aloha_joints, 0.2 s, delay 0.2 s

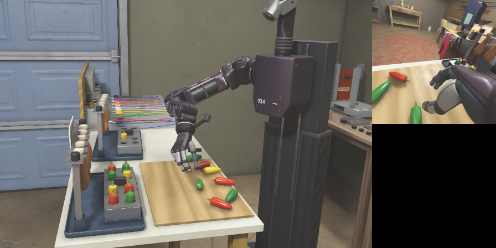R joints 55 39 -66 109 50 -57 59, 502 -12 95, -11 41 -90, 97 25 -1, 35, tips 13 15 105, 20 63 106, 5 63 106, -8 33 56, -18 33 50. Torso joints 652. Base. Camera 1250 766 535, -65 -71 -27, -74 67 2
[0.956, 0.682, -1.146, 1.901, 0.879, -1.002, 1.037, 0.43, 0.013, 0.015, 0.105, 0.020, 0.063, 0.106, 0.005, 0.063, 0.106, -0.008, 0.033, 0.056, -0.018, 0.033, 0.050, 0.652, 0.000, 0.000, 0.000]

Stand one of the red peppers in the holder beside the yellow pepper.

[0.870, 0.416, -1.114, 1.657, 0.859, -0.811, 1.077, 0.44, 0.013, 0.015, 0.105, 0.020, 0.063, 0.106, 0.005, 0.063, 0.106, -0.008, 0.033, 0.056, -0.018, 0.033, 0.049, 0.652, 0.000, 0.000, 0.000]
